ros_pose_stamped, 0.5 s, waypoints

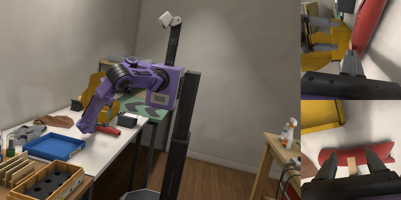R 381 149 88, 0 0 -100, -100 -6 0, 66. L 382 245 61, 16 -94 -29, -2 30 -96, 2. Base. Camera -161 1491 554, 19 -96 -22, -96 -23 17
right_pose: {position: {x: 0.3813, y: 0.1487, z: 0.0884}, orientation: {x: 0.728, y: -0.686, z: -0.002, w: 0.001}}
right_gripper: {position: 0.0660}
left_pose: {position: {x: 0.3822, y: 0.2449, z: 0.0607}, orientation: {x: -0.054, y: 0.803, z: -0.591, w: 0.060}}
left_gripper: {position: 0.0015}
base: {forward: 0.0000, left: 0.0000, turn_left: 0.000}

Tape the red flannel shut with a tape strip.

right_pose: {position: {x: 0.3812, y: 0.1489, z: 0.0884}, orientation: {x: 0.727, y: -0.686, z: -0.001, w: 0.001}}
left_pose: {position: {x: 0.3817, y: 0.2574, z: 0.0657}, orientation: {x: -0.054, y: 0.803, z: -0.591, w: 0.061}}
left_gripper: {position: 0.0027}
